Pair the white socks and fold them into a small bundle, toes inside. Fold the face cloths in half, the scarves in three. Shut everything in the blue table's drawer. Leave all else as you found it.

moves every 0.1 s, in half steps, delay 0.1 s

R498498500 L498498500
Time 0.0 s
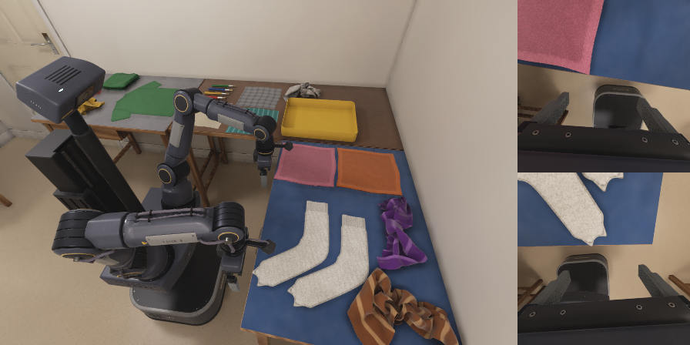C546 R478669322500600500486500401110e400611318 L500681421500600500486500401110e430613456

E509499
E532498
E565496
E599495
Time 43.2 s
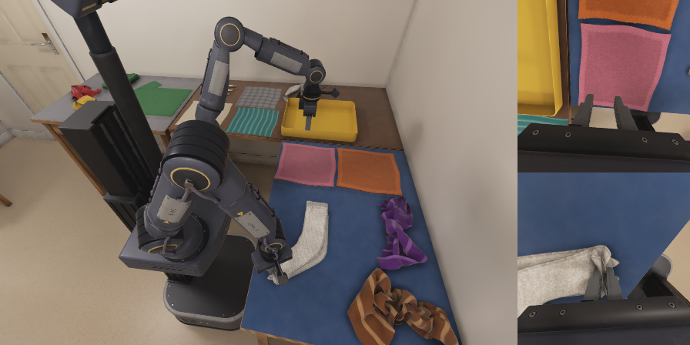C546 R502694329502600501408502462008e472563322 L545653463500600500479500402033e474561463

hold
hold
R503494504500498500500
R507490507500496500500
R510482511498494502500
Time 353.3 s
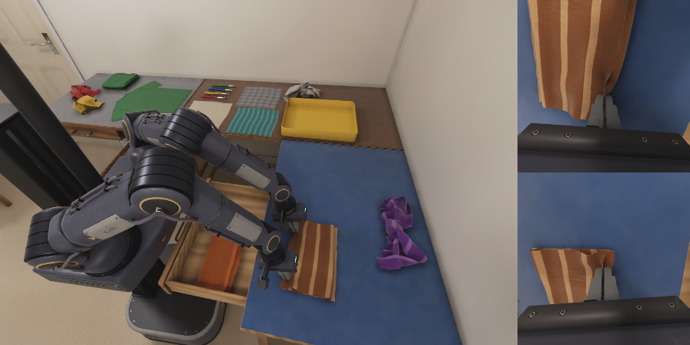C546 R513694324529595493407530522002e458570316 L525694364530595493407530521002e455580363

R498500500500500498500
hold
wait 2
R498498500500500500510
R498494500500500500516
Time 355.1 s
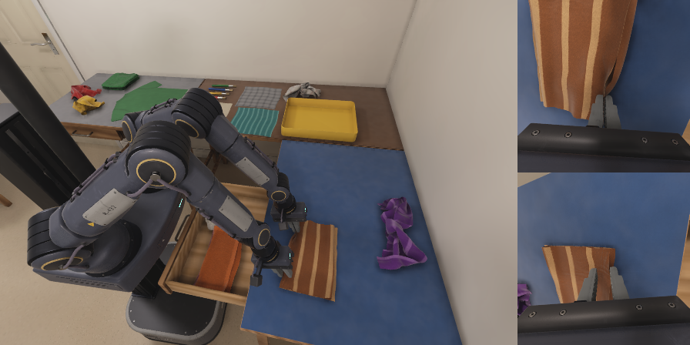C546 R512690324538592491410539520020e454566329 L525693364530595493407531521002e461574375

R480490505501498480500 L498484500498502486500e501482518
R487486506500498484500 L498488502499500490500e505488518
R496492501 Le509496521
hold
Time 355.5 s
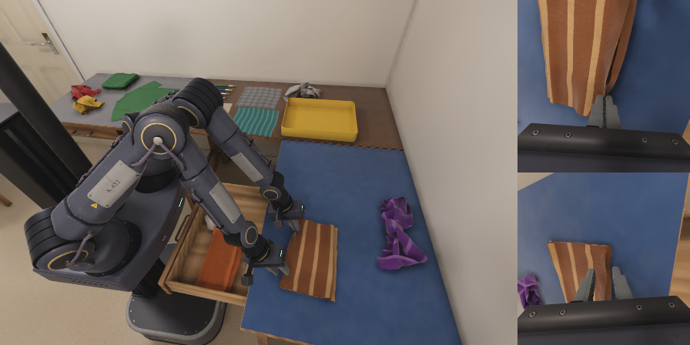C546 R509688325547588492415548520027e449567347 L525691365536593492410537521002e462571379

Le513500522
hold
Le514498526
Le514500528
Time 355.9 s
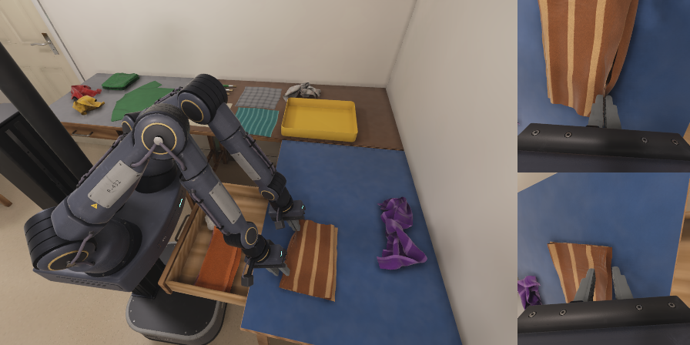C546 R509689325547588492414548520027e450567347 L525691364536593492410537521002e464571383

hold
Le514502524
Le516502530
Le517502534
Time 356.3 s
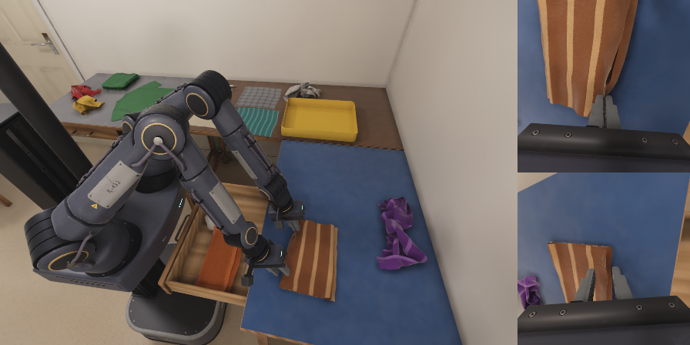C546 R509689325547588492414548520027e450567347 L525691364536593492410537521002e466571388

Le515504532
Le517506534
Le518508538
Le520510544
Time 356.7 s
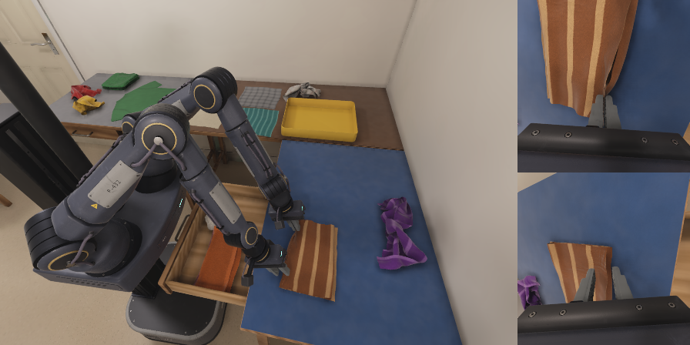C546 R509689325547588492414548520027e450567347 L525691364536593492410537521002e469571395

R496500501502500498508 L498498500500500498500e518510542
R489502508501498490500 L500490498496500488500e490492487
R482502515501496482500 L500482498495500480500e456476421
R486496512499496482500 L498480498496500484500e459478429
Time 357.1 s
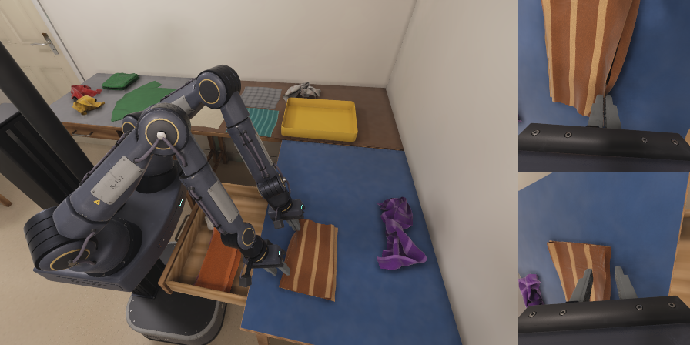C546 R508689326553585493417553519035e447572358 L525690364543590490412544520002e467569392

L498488498499500494500e492494487
Le517504532
Le523508549
Le526510557
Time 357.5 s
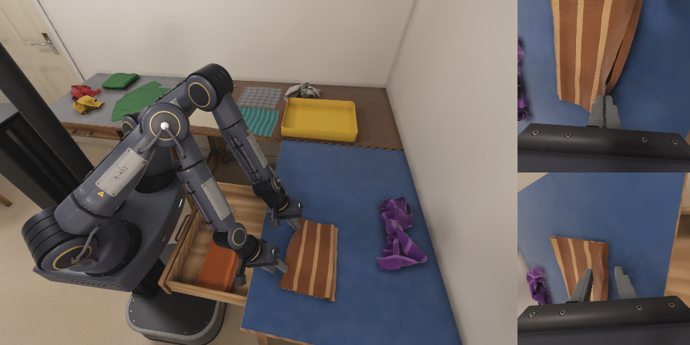C546 R507689327556582493419556518035e445575363 L525689364545589490413546520002e467569394

Le527514561
Le527520563
L498500500e525524563
R498498502500500498505 L498496500497500496500e520522556
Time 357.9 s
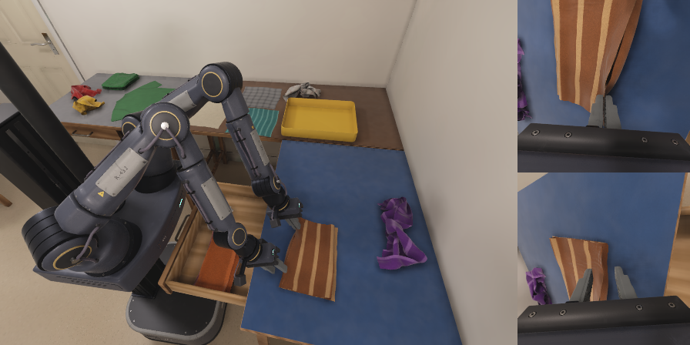C546 R507689327556582493419556518035e445575363 L525689364545589490414546520002e473572407

R495502507501498490500 L500488500494502487500e509508537
R494506513501498482500e481558565 L500478498489504479500
R496506513501498482500e477564566 L499474496489506477500
R499504508500498486500e481554549 L501476496489506479500
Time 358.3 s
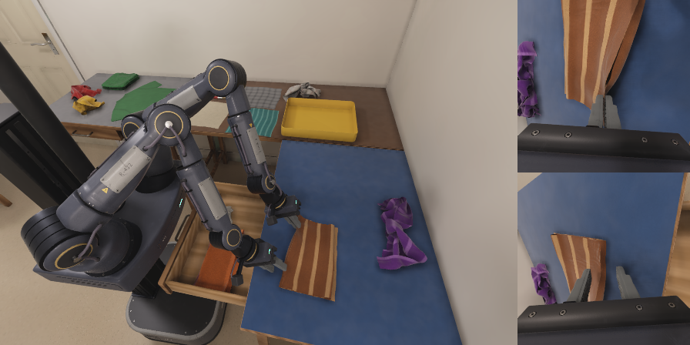C546 R507690329564577494425564518040e442584373 L526685364554582483420557519002e474573415

R501502504e488536528 L501482496489504483500
R498500502e492520515 L501486496492502489500
Re497508507 L500492498495502495500
hold
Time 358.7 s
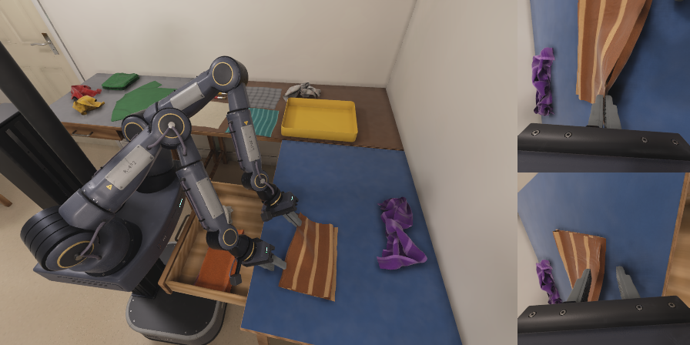C546 R507690330566575495427566517040e439589378 L526682363561576478425564517002e475575421

L498498498
hold
hold
hold
hold
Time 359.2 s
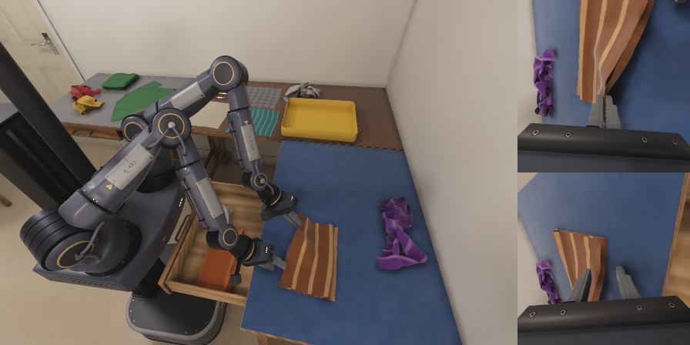C546 R507690330566575494427566517040e439589378 L526682363561576477425564517002e475575421

R500498500500498498500 L498494498502500498500
L498492498
R502496502501498496500 L497488496502498498500
R503496504503496493500 L497484496502496498500
R503494506503496492500 L497478492503496495500
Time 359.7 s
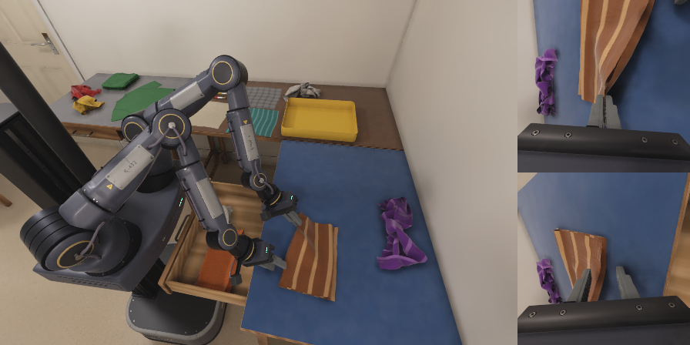C546 R508690330568574496428567516040e439590379 L526681363562576479426565517002e474574420

R503494506503496490500 L497476492503498495500
R503494506503494490500 L497474492503498495500
R503494506503494490500e494530515 L497474492503496495500
R503494504503496492500e485542524 L497478492503496495500
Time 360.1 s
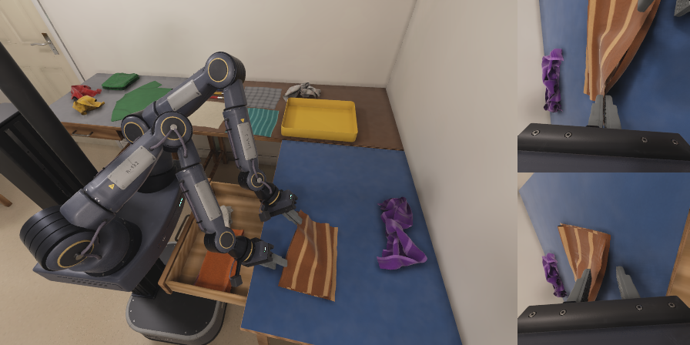C546 R508689331573569500432572515040e438595381 L526676362564574482428567517002e472570417

R503494504503496492503e476560532 L497482494503496495500
R503496504e474560530 L497484496
R500498502501498496500e481548521 L497488496502498498500
Re490526512
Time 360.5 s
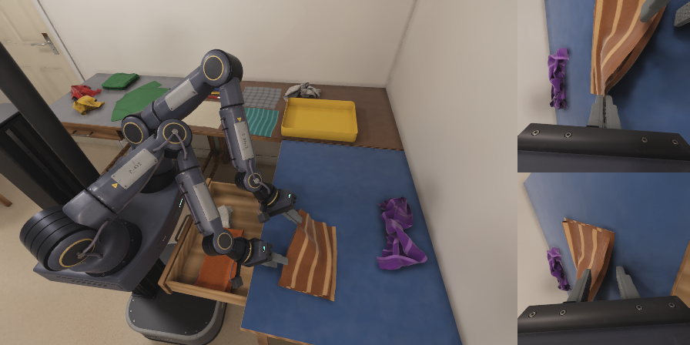C546 R509688332576565502435575514042e433606387 L526673361566573484429568517002e471568415

R498498498
hold
hold
hold
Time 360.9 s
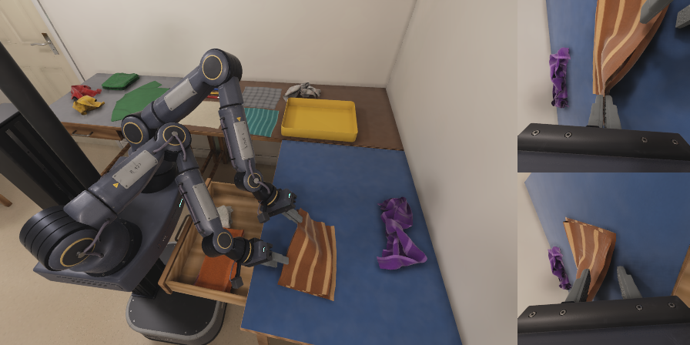C546 R509688332576565503436575514043e433607388 L526673360567573485429568517002e471568415

hold
R500498502502498500503
R505496503504498499507
R507496505504496497500
R509494507506494497516
R513494508508490499500
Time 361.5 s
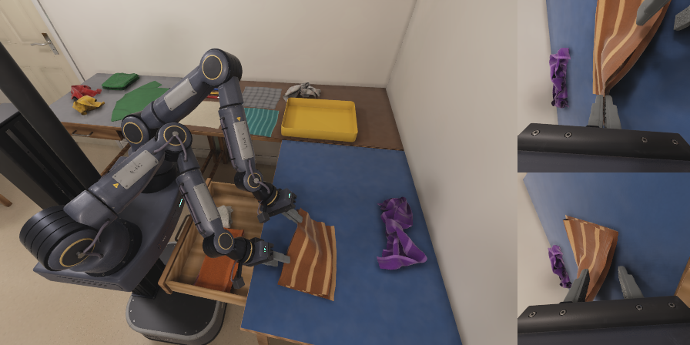C546 R510688333577564506436575515056e434607386 L526673360567573485429568517002e471568415

R518494510510490499503
R517496506508492497500
R517496504506494497500
R518498501
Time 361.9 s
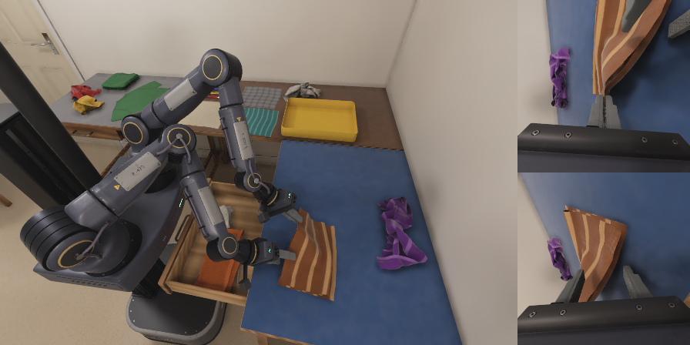C546 R514687335577562514436575515062e439606383 L526673360567573485429568517002e471568415

R518500501
R518500499
R518500495
R517498493
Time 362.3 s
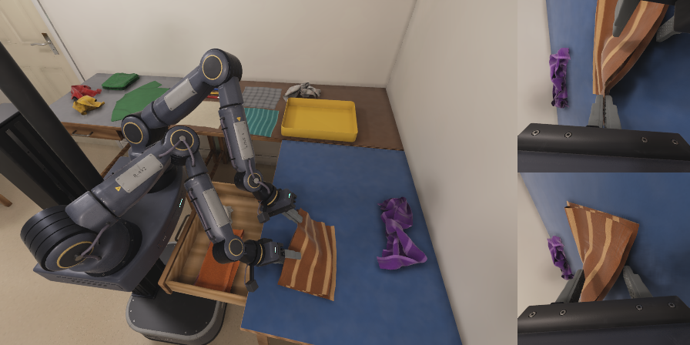C546 R518687335577562516436575515062e441606381 L526673360567573485429568517002e471568415

R517498491500500500497e511506490
R515500490
R508500487498504500500
R501500482494508501495
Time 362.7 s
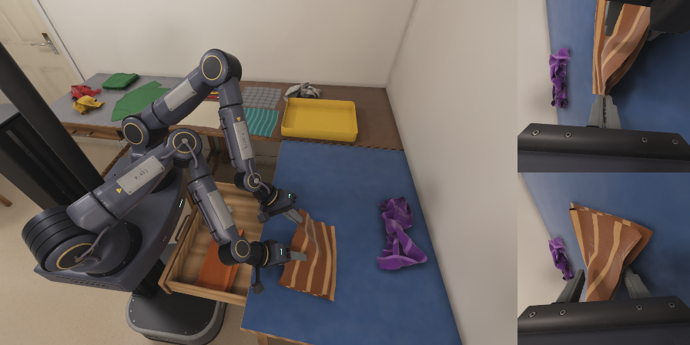C546 R522687333577562515436575515059e443607379 L526673360567573485429568517002e470568415

R497500478490510501490
R493500477488512502500
R489500477490512501497
R487500480492510501500
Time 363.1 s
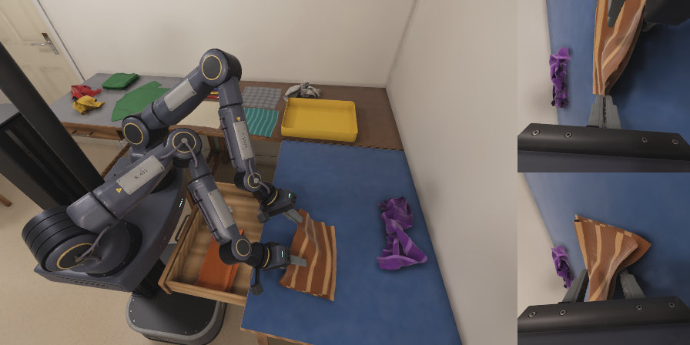C546 R522687329577564505436575515046e441607381 L526673360567573485429568517002e470568415

R489500483494508503500
R492498489496506501500
R493498493496504501500
hold
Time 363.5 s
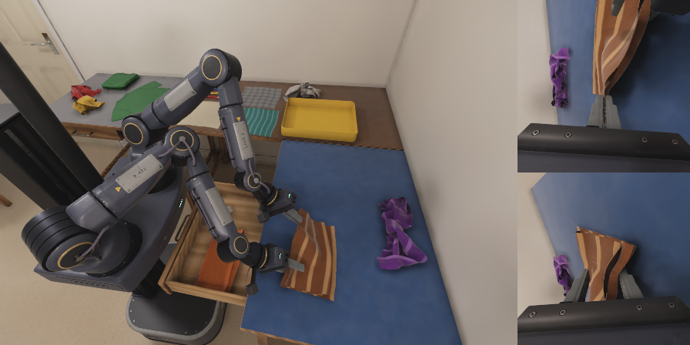C546 R520687326576565499436575515046e440607382 L526673360567573485429568517002e470568415

R498498498500500500497
hold
hold
hold
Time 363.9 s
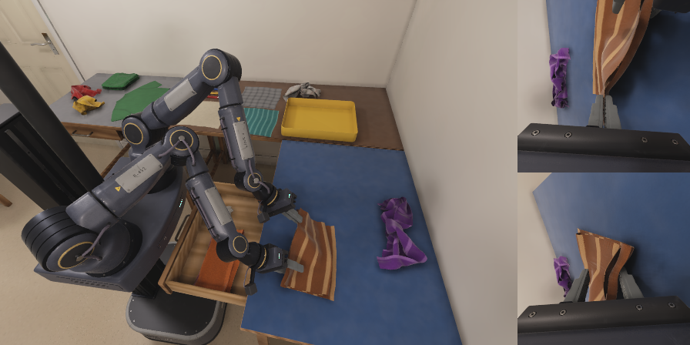C546 R520687326576565498436575515046e440607382 L526673360567573485429568517002e470568415

hold
hold
R498498500500500500493
R500500500
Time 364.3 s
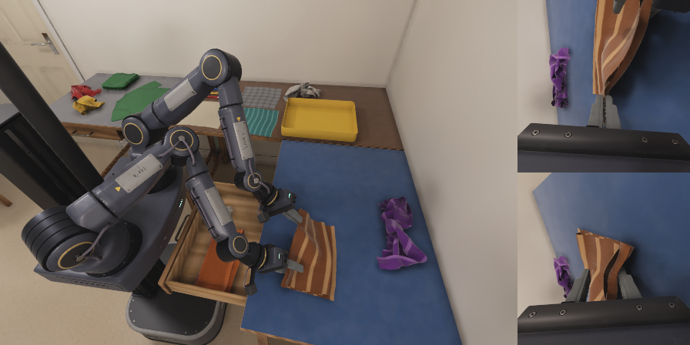C546 R520687326576565498436575515036e440606382 L526673360567573485429568517002e470568415

R502500500498500500491
R504502497
R502504500500500500491
R498506500
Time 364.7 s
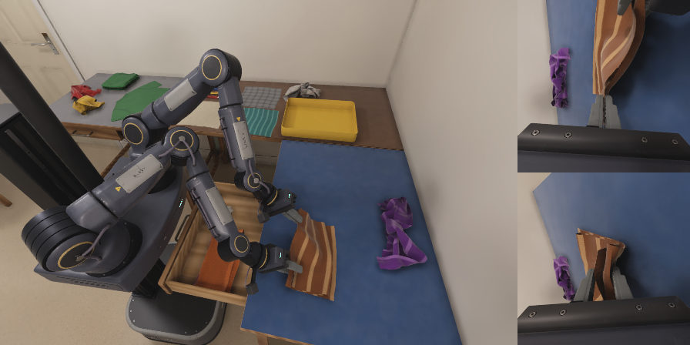C546 R521688326576565498436575515018e440607382 L526673360567573485429568517002e470568415

R496506501500500500491
R496506501
R494506501500500500495
R492504499
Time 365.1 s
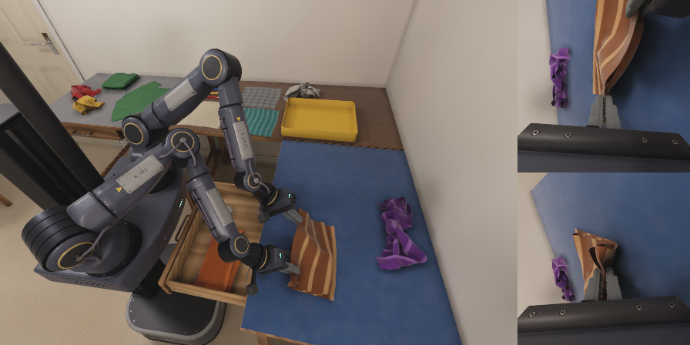C546 R520690326576565498436575515003e440608382 L526673360567573485429568517002e470568415

R492502499
R494502501
R494502501
hold
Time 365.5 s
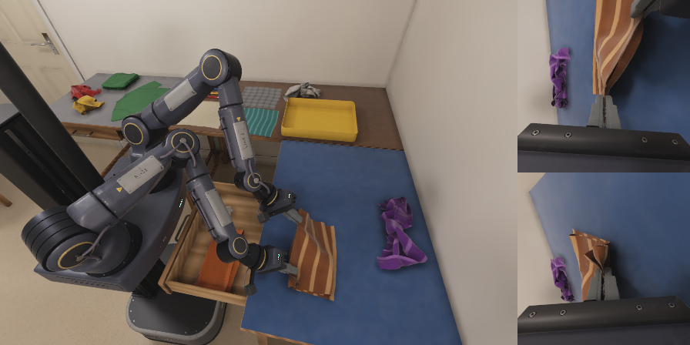C546 R519690326576566498435575515003e439609383 L526673360567573485429568517002e470568415

hold
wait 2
R498494498 L500498500
R498488498500500502500 L500498502500502502500
R500482498501500504500 L501498504498502502500
